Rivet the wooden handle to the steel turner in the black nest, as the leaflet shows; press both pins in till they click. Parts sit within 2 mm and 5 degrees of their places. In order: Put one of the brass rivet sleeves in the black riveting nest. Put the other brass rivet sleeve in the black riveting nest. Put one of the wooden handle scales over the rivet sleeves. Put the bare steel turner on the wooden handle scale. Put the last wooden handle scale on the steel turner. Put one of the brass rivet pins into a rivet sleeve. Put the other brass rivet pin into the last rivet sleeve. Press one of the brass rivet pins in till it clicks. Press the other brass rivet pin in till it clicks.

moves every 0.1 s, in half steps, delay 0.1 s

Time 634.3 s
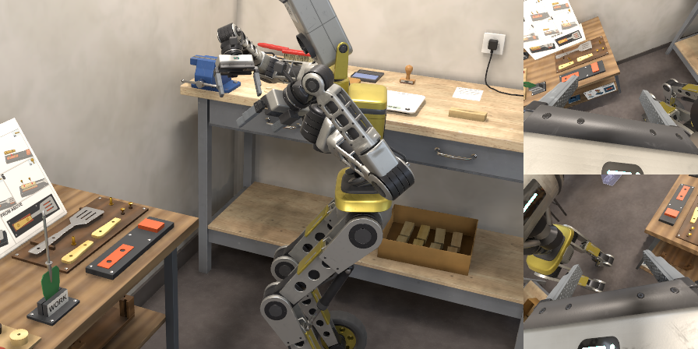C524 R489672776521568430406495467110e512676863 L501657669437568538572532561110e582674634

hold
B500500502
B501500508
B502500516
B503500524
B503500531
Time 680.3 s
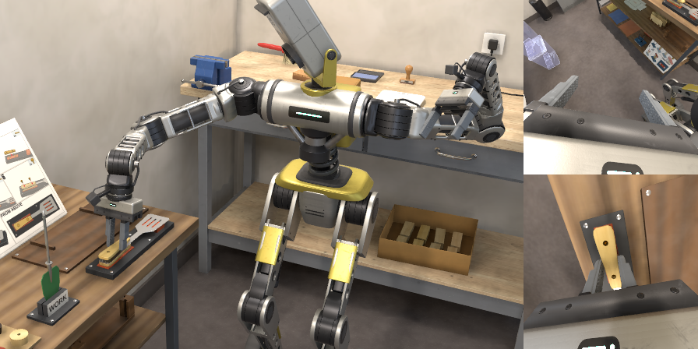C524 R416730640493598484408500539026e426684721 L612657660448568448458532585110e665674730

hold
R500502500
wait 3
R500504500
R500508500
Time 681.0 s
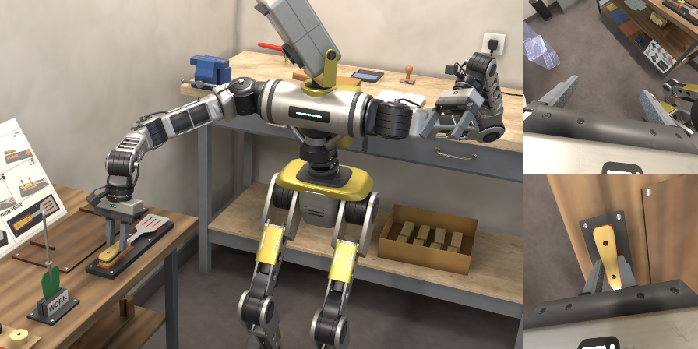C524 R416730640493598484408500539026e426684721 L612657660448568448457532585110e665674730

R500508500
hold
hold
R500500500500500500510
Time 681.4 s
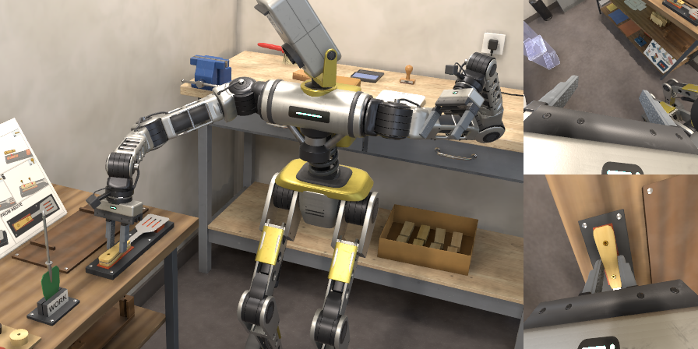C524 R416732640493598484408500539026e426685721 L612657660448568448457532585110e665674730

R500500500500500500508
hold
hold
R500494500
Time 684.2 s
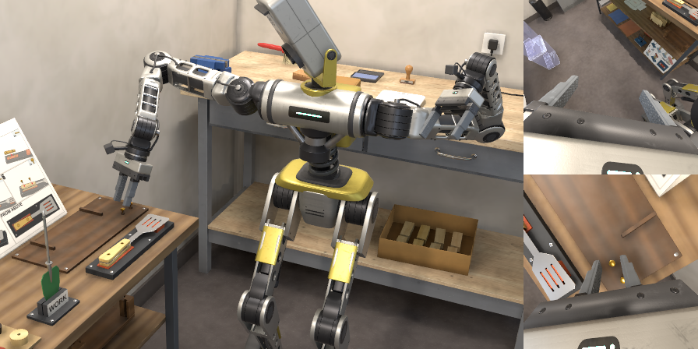C524 R408729700472591471428500570034e426655784 L612657660448568448457532585110e665674730

R499518502
R499522502
R500518500
R500514500
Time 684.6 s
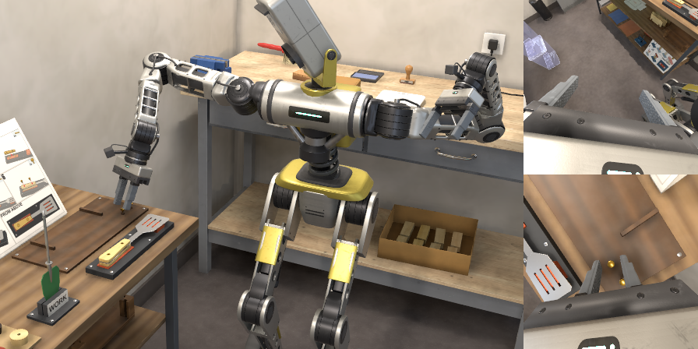C524 R408732700472591471429500570034e425656783 L612657660448568448457532585110e665674730

R500508500
R500504500
hold
hold
hold
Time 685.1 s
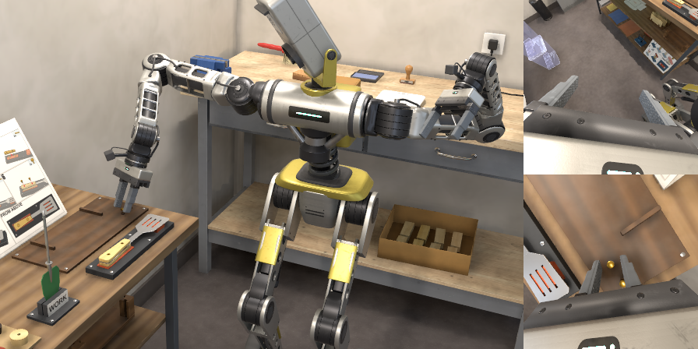C524 R408734700472591471428500570034e425656783 L612657660448568448457532585110e665674730

hold
R500500500500500500466
hold
hold
hold
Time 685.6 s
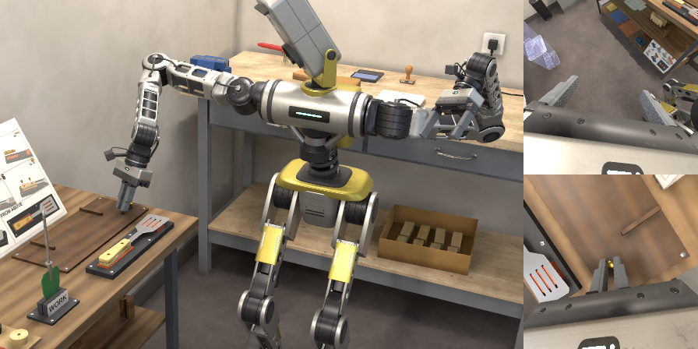C524 R408734700472591471428500570012e425656783 L612657660448568448457532585110e665674730

R500496500
R500490500
R500478500
R500468500e505500510
R500458487
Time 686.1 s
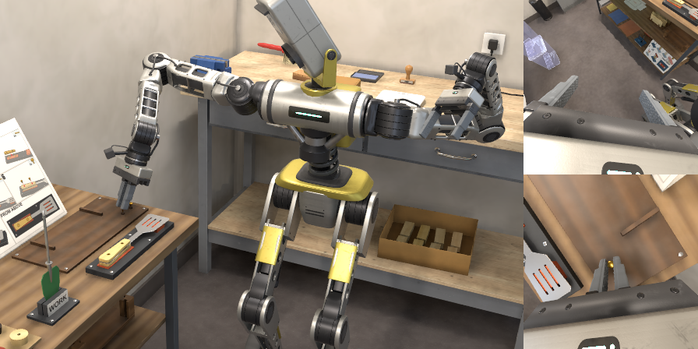C524 R408732700472591471429500570012e425655783 L612657660448568448458532585110e665674730

R502450467500496500500
R505454443502492499500
R506468418500490500500
R508484402500490500500
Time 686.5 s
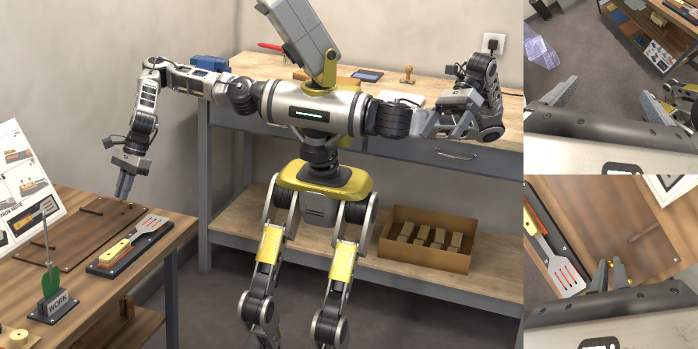C524 R409722693473592471427500568012e424659781 L612657660448568448457532585110e665674730

R508494398500490500500
R508498398500488500500
R507498400498488501500
R507500400498488501500
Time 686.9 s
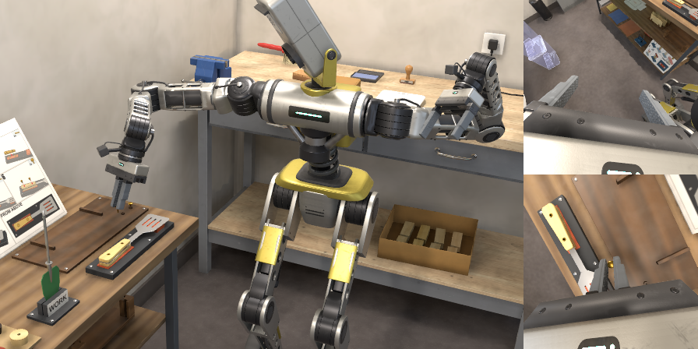C524 R410720672476592469421500562012e418674761 L612657660448568448457532585110e665674730

R508500398499488502500
R509502400500490500500
R508502402500490500500
R506508412498490501500
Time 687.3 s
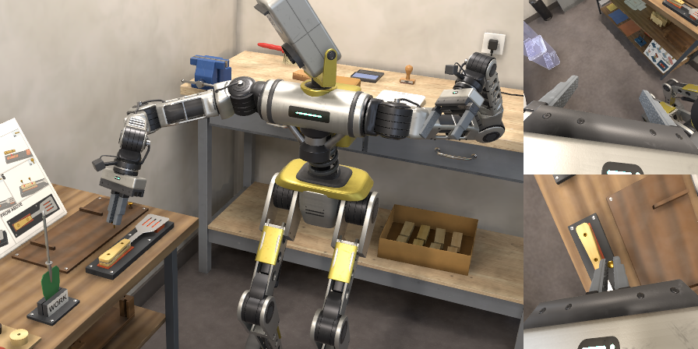C524 R412720651479592467416500555012e420682740 L612657660448568448457532585110e665674730

R505514428498492501500
R503518455498494501500
R500518479
R499514496
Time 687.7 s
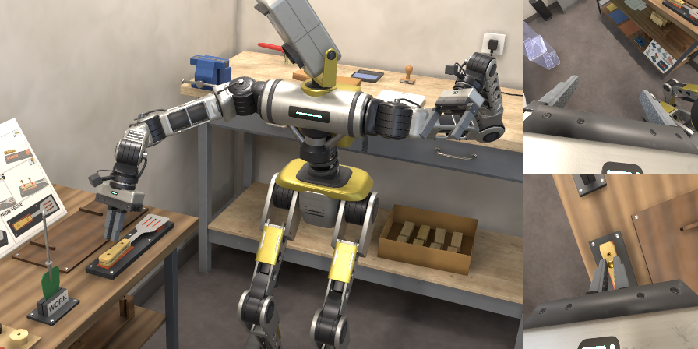C524 R414722635480592465413500550012e424685726 L612657660448568448457532585110e665674730

hold
hold
hold
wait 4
R496502493
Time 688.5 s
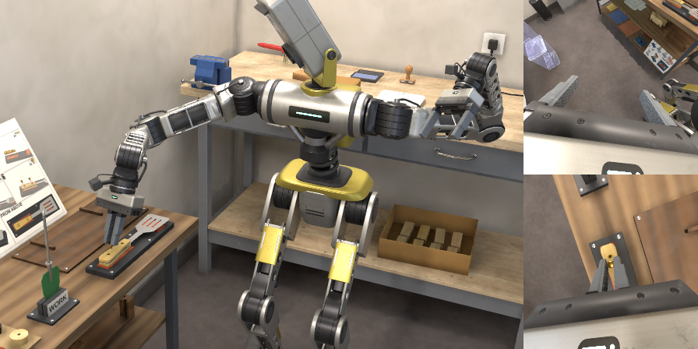C524 R413724635480591464413500549012e425685726 L612657660448568448457532585110e665674730

R494504486
R494506484
R495504488
R496506493
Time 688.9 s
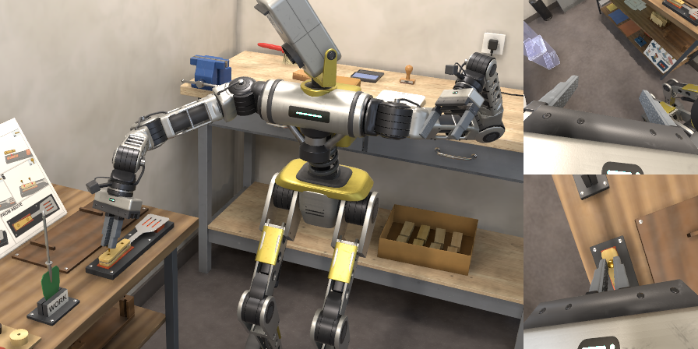C524 R412725632480591465413500549012e425685723 L612657660448568448457532585110e665674730

R499506498
R500508500
R500506500
R499506502
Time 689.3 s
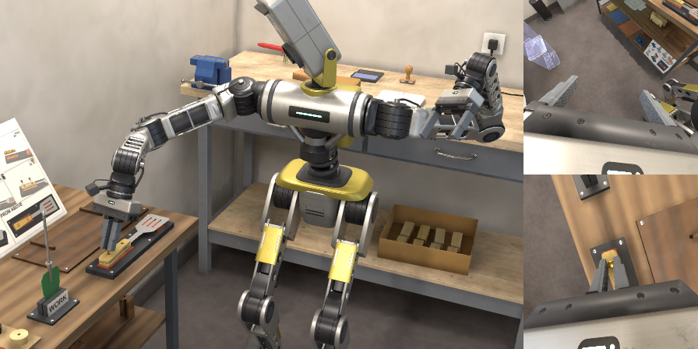C524 R412727632480591464413500549012e426686723 L612657660448568448457532585110e665674730

R500504500
R500502500
hold
hold
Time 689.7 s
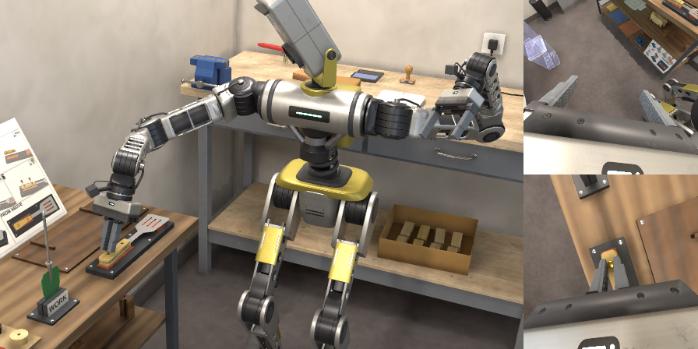C524 R412727632480591464413500549012e426686723 L612657660448568448457532585110e665674730

hold
R500506500
R500512500
R500510500
hold
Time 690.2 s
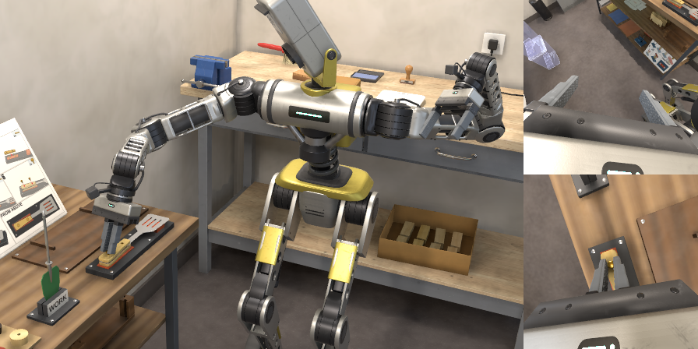C524 R412729632480591464413500549012e426687723 L612657660448568448457532585110e665674730

hold
hold
R500500500500500500522
hold
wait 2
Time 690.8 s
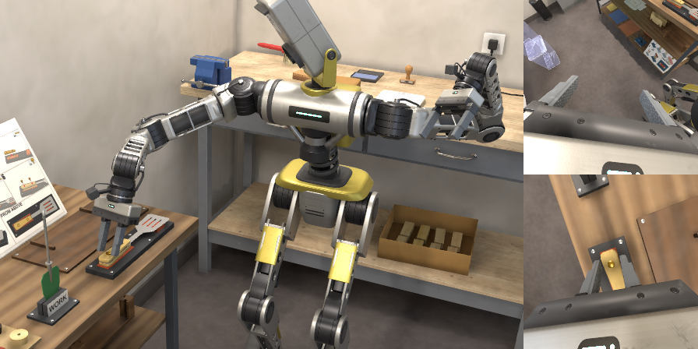C524 R412729632480591464413500549034e426687723 L612657660448568448457532585110e665674730

R500498500
R500488500
R501476504
R500472534500504500500
R499480565502508501500
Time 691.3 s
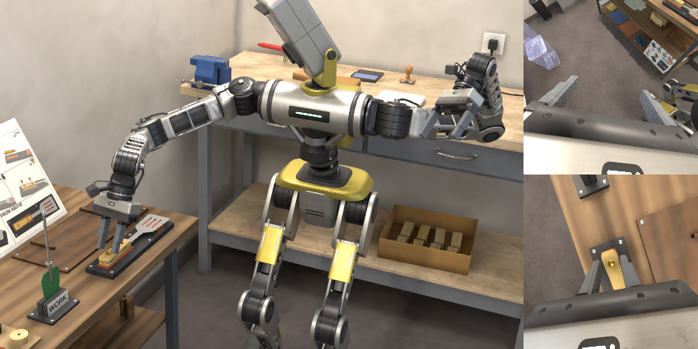C524 R412726632480591464413500549034e426686723 L612657660448568448457532585110e665674730

R501490588502510499500
R502496597501510498500
R501498601501512498500
R501500601501512498500
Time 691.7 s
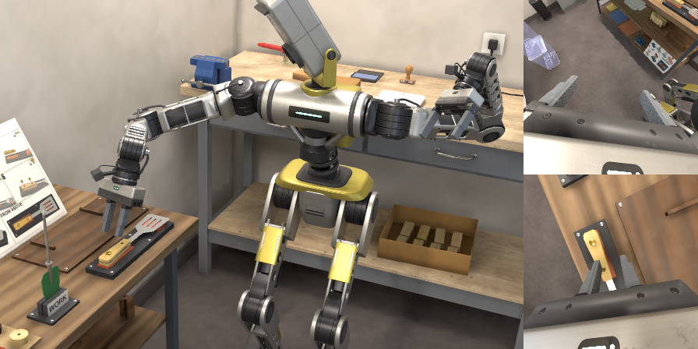C524 R412723649478591466416500555034e421684739 L612657660448568448458532585110e665674730

R501500601502512499500
R502502603502510499500
R500502602500510500500
R501500601500512500500
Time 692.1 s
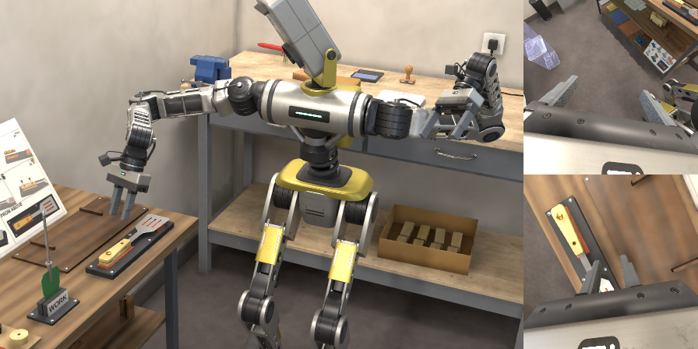C524 R412723670476592469421500562034e419677759 L612657660448568448458532585110e665674730

R501500601502512499500
R501502601502512499500
R502504599501510498500e539420579
R503508595501510498500
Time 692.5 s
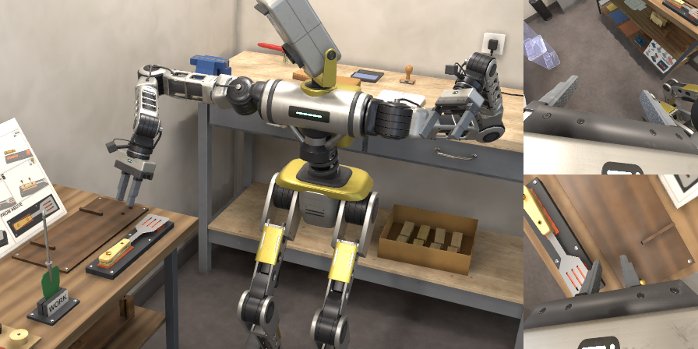C524 R412723692473592471427500568034e423660779 L612657660448568448458532585110e665674730

R502516578501508498500
R500524554502506499500
R500524529
R499518510
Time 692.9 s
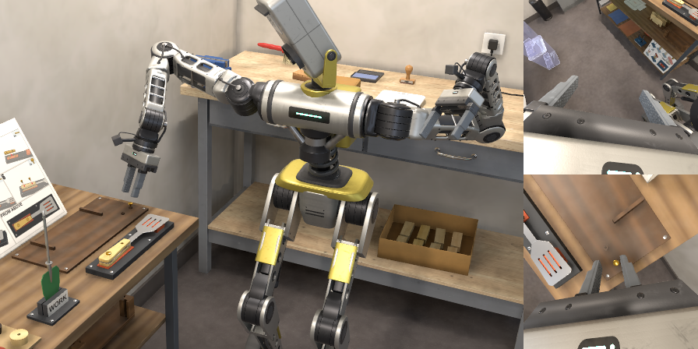C524 R413726708472592473431500573034e430648790 L612657660448568448458532585110e665674730

hold
R499504498
R500502500
hold
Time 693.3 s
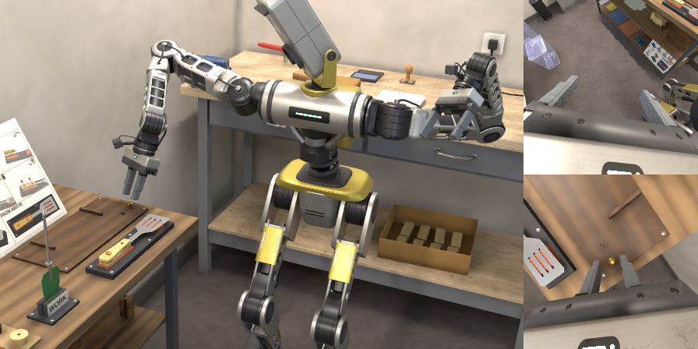C524 R413729710472592473431500573034e430648790 L612657660448568448458532585110e665674730

hold
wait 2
R497508497
R495518496
R497522497
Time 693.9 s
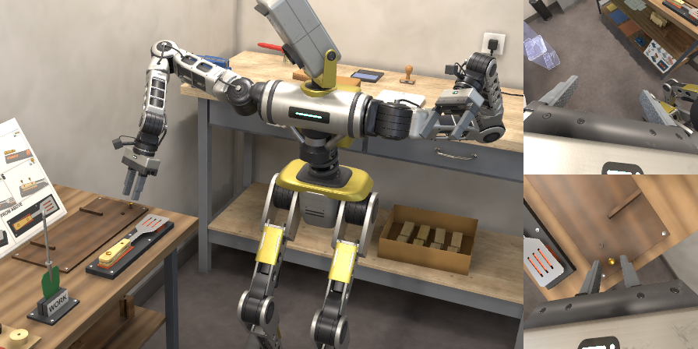C524 R413730709472592474431500573034e430648789 L612657660448568448457532585110e665674730

R500518500
R502512501
R500508500
hold
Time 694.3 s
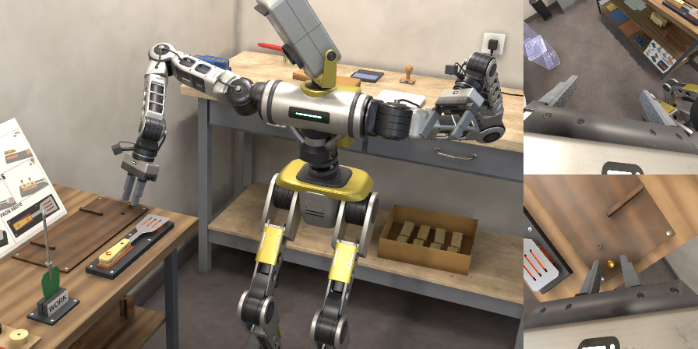C524 R412733709472592474431500573034e429650788 L612657660448568448457532585110e665674730

R500502500
hold
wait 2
R500500500499500502466
hold
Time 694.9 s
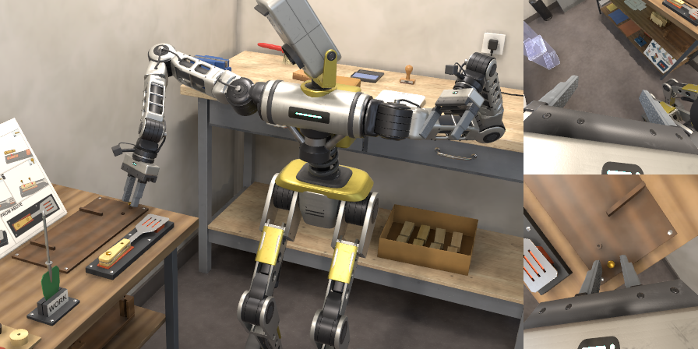C524 R412734709472592474431500573034e429650788 L612657660448568448458532585110e665674730

hold
hold
R500496500
R500490500
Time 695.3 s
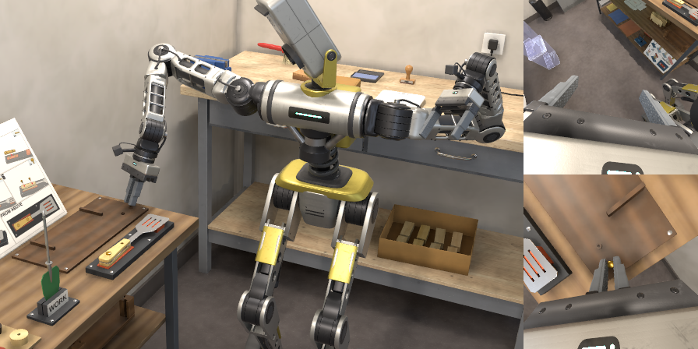C524 R412734709471592473431500573012e429650788 L612657660448568448458532585110e665674730

R500480500
R500468500
R502456486
R503448461501496498500
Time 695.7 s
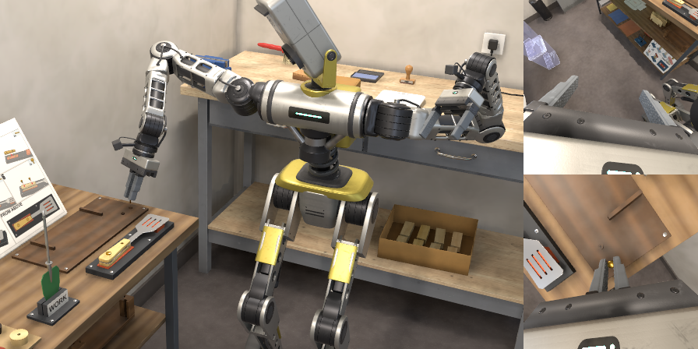C524 R412729709471592473431500573012e430648789 L612657660448568448458532585110e665674730

R508452431501490498500
R509468407500486500500
R511484393500486500500
R513494389500486500500
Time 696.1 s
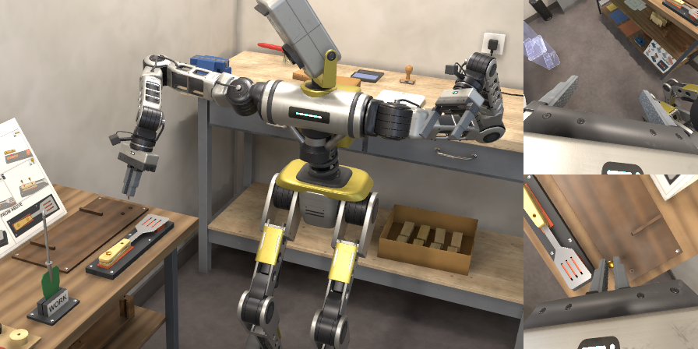C524 R414720693474592472426500567012e425657782 L612657660448568448458532585110e665674730

R513498389500486500500
R513500389498484501500e487574392
R513502389498484501500e497558393
R514502391500486500500e505548393
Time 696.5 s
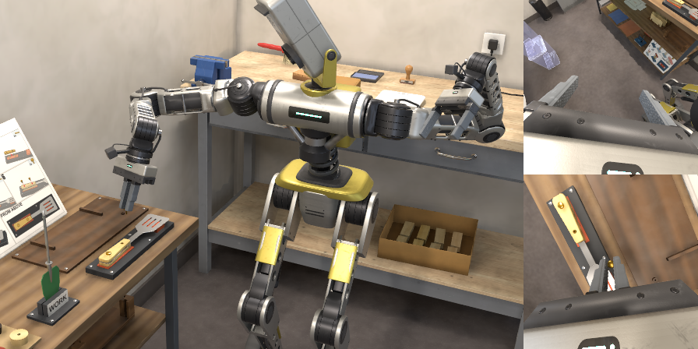C524 R417720669478592469419500559012e419676760 L612657660448568448457532585110e665674730

R513508402500486500500e510536403
R510516417499488502500
R506520445498492501500
R503518476
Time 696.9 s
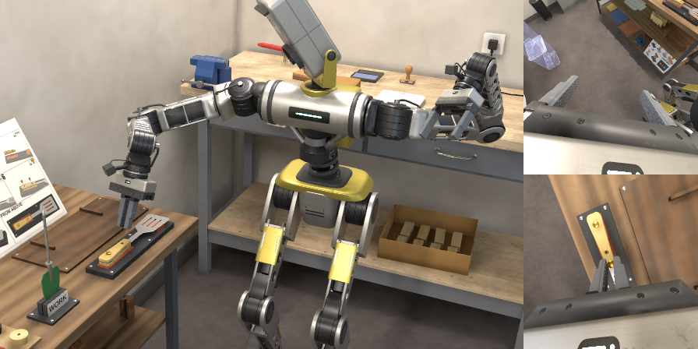C524 R419722650481593468414500551012e421685739 L612657660448568448457532585110e665674730

R499512496
hold
R499504502
R499502502
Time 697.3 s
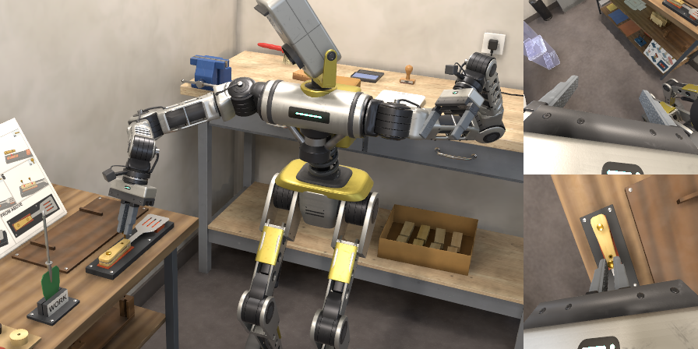C524 R419724648481592466414500550012e421686737 L612657660448568448458532585110e665674730

hold
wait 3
R496502493
R492504485
R494504484
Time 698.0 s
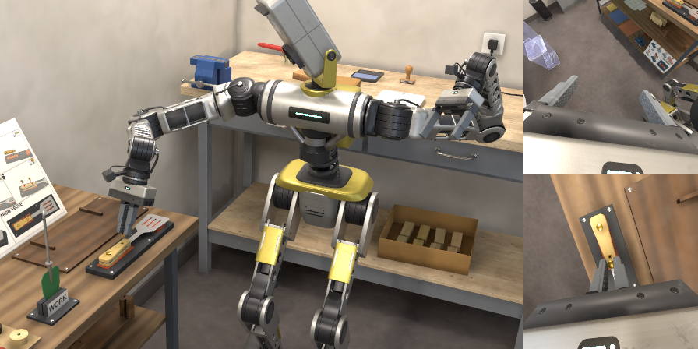C524 R419724648481592466414500550012e421686737 L612657660448568448458532585110e665674730

R495504488
R498506493
R499506498
R500506500
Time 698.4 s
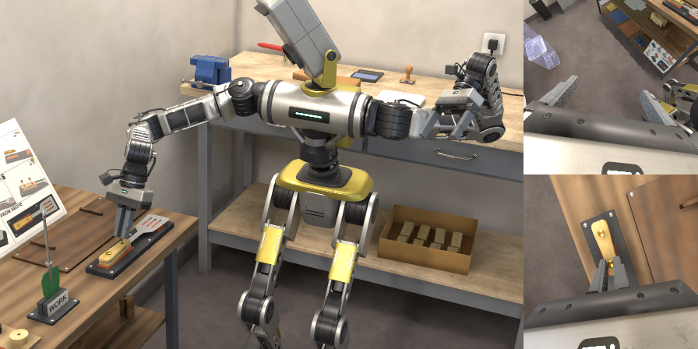C524 R418725645481592466414500550012e422687735 L612657660448568448457532585110e665674730

R499506502
R500506500
R500504500
R500504500
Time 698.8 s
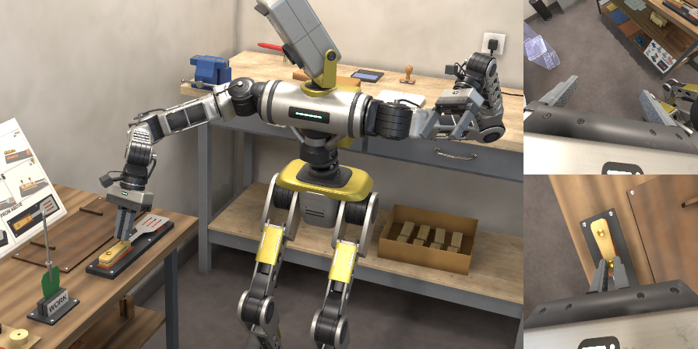C524 R418727645481592466414500550012e422687735 L612657660448568448458532585110e665674730

hold
hold
hold
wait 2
R500506500
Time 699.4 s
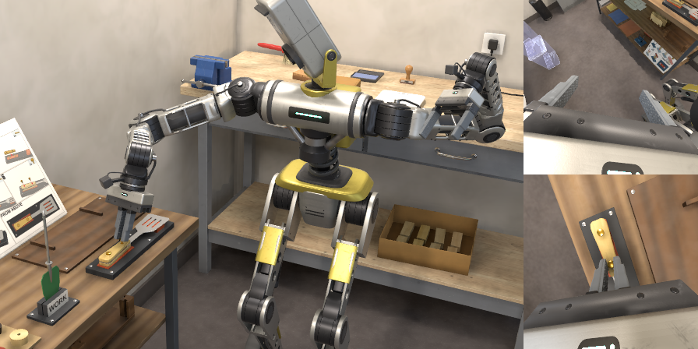C524 R418727645481592466414500550012e422687735 L612657660448568448457532585110e665674730

R500512500
R500510500
hold
hold
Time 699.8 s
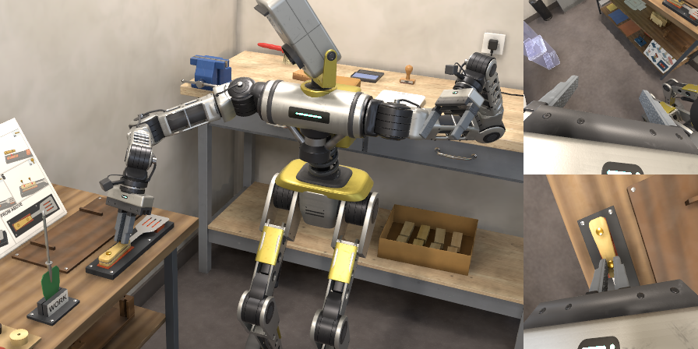C524 R418729645481592466414500550012e422688735 L612657660448568448458532585110e665674730

R500500500500500500510
R500500500500500500508
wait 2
R500498500
R499488496
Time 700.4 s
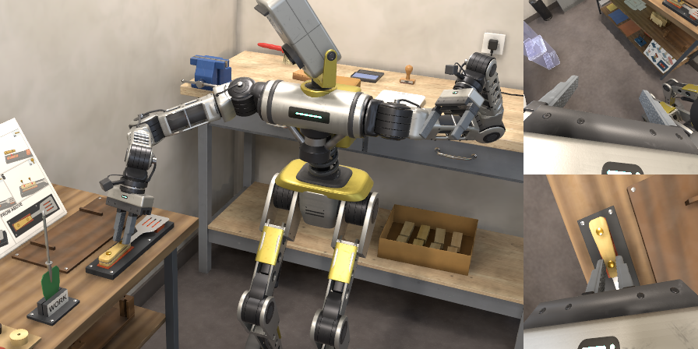C524 R418729645481592466414500550020e422688735 L612657660448568448458532585110e665674730

R497480491
R489484474
R481492459502500499500
R478496449
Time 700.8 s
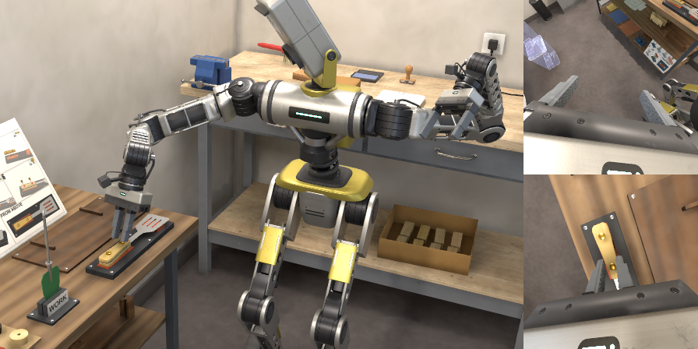C524 R417726643481592466414500550020e423687732 L612657660448568448458532585110e665674730

R480498450
R481500459
R485500468
hold
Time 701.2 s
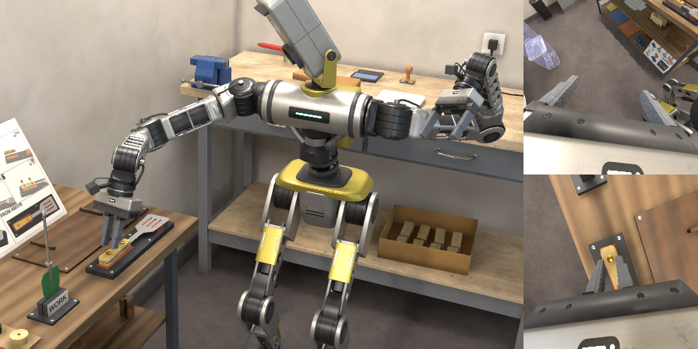C524 R412726633481593468414500550020e426686722 L612657660448568448457532585110e665674730

R497500495
R500500500500500500500
hold
R500498500500500500480
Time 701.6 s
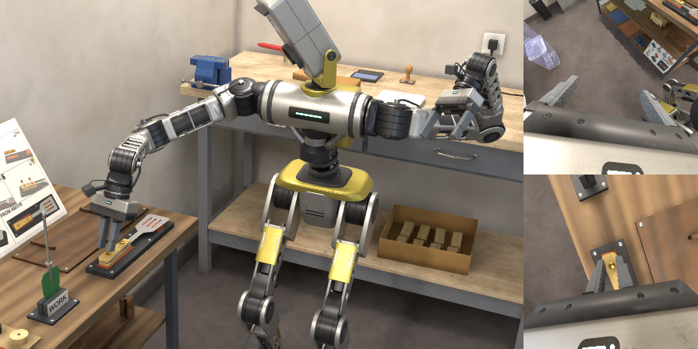C524 R411726631481593468414500550020e427686719 L612657660448568448457532585110e665674730

hold
R500500500
hold
hold
R500506500
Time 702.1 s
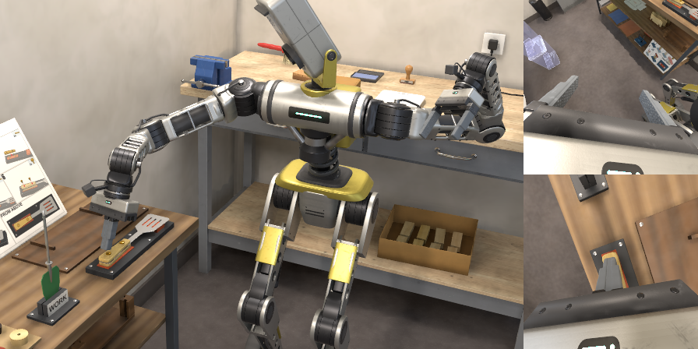C524 R411726631481593468414500551000e427686719 L612657660448568448457532585110e665674730

R501512498
R500516500
R500514500
R499508502
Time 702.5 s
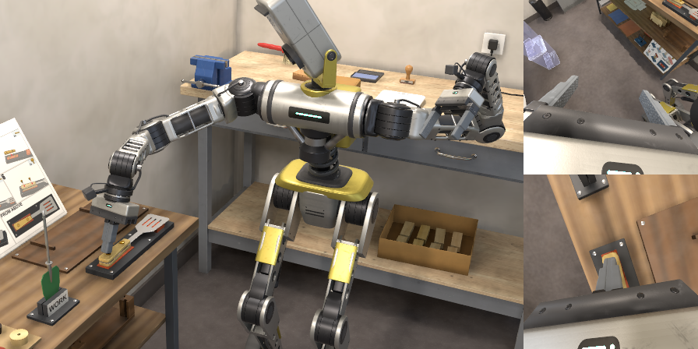C524 R411728630481593468414500550000e428687719 L612657660448568448457532585110e665674730

hold
hold
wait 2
R499512502
R499518502
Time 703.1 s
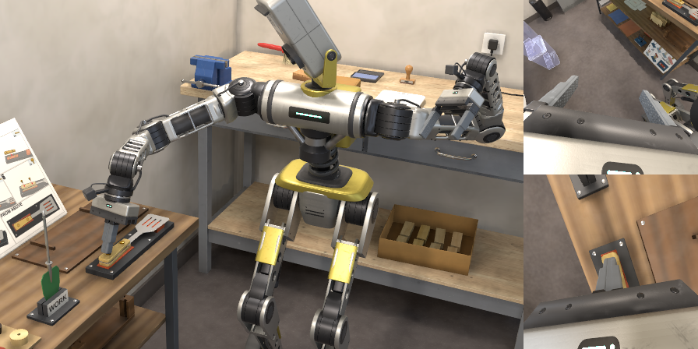C524 R411728630481593467414500550000e427687720 L613657660448568448457532585110e665674730

R501524502
R501528502
hold
R501528504
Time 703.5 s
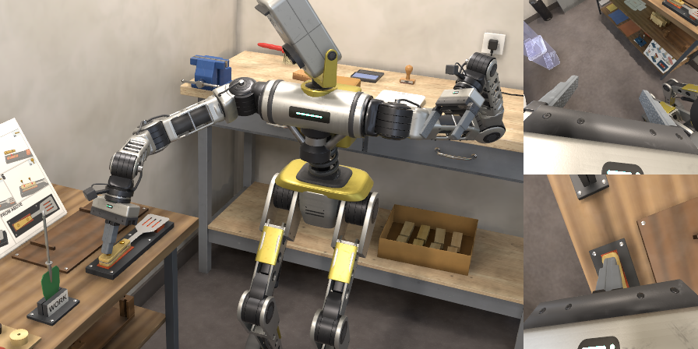C524 R412728630481592466414500550000e427687720 L613657661448568448457532585110e665674730

hold
hold
hold
R499512502
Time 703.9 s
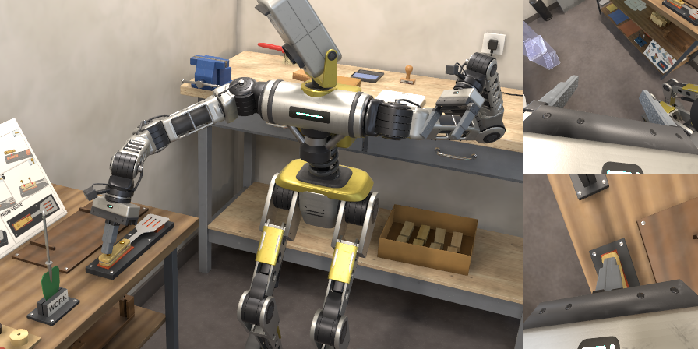C524 R412728630481592466414500550000e427688720 L613657661448568448457532585110e665674730

R498496499
R498488499
R503480505
R514482531
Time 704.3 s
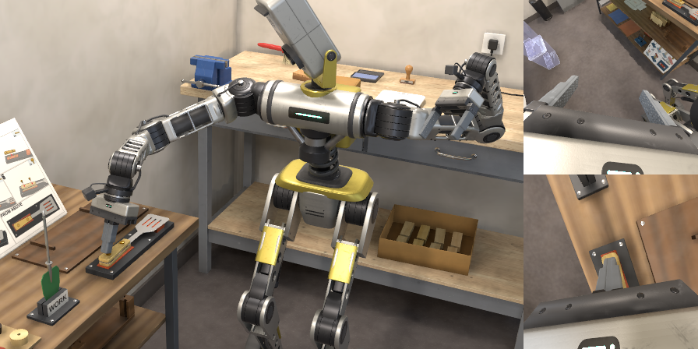C524 R411727630481593468414500550000e427687719 L612657660448568448458532585110e665674730

R524488557
R526500566
R525510556
R515514532
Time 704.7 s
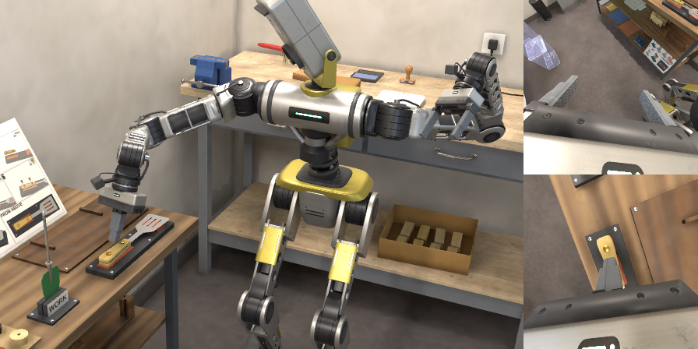C524 R415725640481593467414500551000e424687729 L612657660448568448458532585110e665674730

R505514510
R500514500
R500514500
R499514502
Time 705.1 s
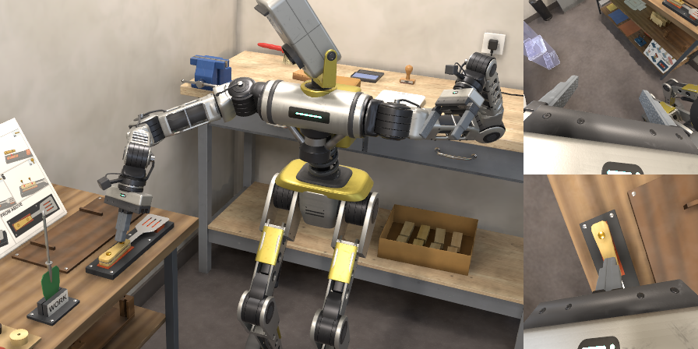C524 R417728644481593468414500551000e423688733 L612657660448568448458532585110e665674730

R501518502
R501524504
R501528504
hold
